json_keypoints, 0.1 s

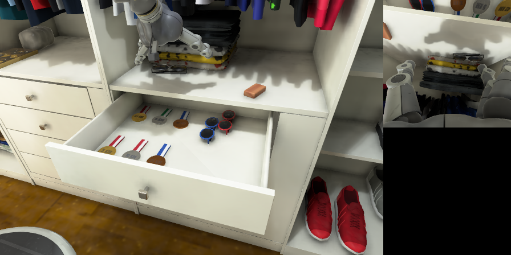R 641 -410 252, 67 -8 -74, 0 99 -11, 152, tips 0 -90 176, 30 125 157, 0 87 178, -30 125 157. Camera -23 -671 478, 78 26 -57, 31 -95 -2
{"arm": {"points": [560.6, -400.7, 340.4, 641.2, -496.0, 261.4, 641.2, -324.7, 242.6], "thumb": [0.0, -89.8, 176.3], "index": [30.3, 124.6, 157.0], "middle": [0.0, 87.4, 177.7], "ring": [-30.3, 125.0, 156.6]}}

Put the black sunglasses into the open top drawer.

{"arm": {"points": [559.2, -390.0, 343.9, 654.0, -465.3, 259.3, 628.8, -295.1, 254.7], "thumb": [0.0, -90.4, 176.1], "index": [30.3, 124.8, 157.4], "middle": [0.0, 87.3, 177.7], "ring": [-30.3, 125.0, 156.7]}}
